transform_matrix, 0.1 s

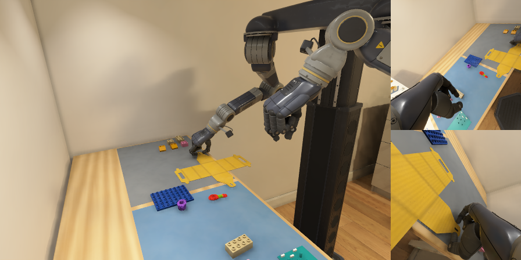R 261 -397 783, -7 -31 -95, 98 -20 0, 13, tips 17 27 107, 17 66 108, 6 45 64, -10 42 58, -22 42 52. L 385 132 1064, -21 -6 -98, -81 57 14, 3, tips 15 -34 125, 16 -60 125, 6 -44 74, -10 -40 66, -22 -39 59. Base. Camera 830 442 1263, -52 -79 -33, -83 56 -5
right matrix: 0.188 0.980 -0.066 0.261 0.930 -0.199 -0.310 -0.397 -0.317 -0.003 -0.948 0.783; gripper: 0.013; thumb: 0.017 0.027 0.107; index: 0.017 0.066 0.108; middle: 0.006 0.045 0.064; ring: -0.010 0.042 0.058; little: -0.022 0.042 0.052
left matrix: -0.544 -0.812 -0.212 0.385 -0.822 0.567 -0.060 0.132 0.169 0.141 -0.975 1.064; gripper: 0.003; thumb: 0.015 -0.034 0.125; index: 0.016 -0.060 0.125; middle: 0.006 -0.044 0.074; ring: -0.010 -0.040 0.066; little: -0.022 -0.039 0.059
base: 0.000 0.000 0.000

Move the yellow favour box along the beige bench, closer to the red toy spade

right matrix: 0.189 0.980 -0.060 0.261 0.933 -0.198 -0.300 -0.396 -0.306 0.000 -0.952 0.776; gripper: 0.012; little: -0.021 0.041 0.053
left matrix: -0.544 -0.812 -0.212 0.385 -0.822 0.567 -0.061 0.132 0.169 0.141 -0.975 1.064; index: 0.015 -0.060 0.125; ring: -0.010 -0.040 0.065; little: -0.021 -0.039 0.059
base: 0.000 0.000 0.001
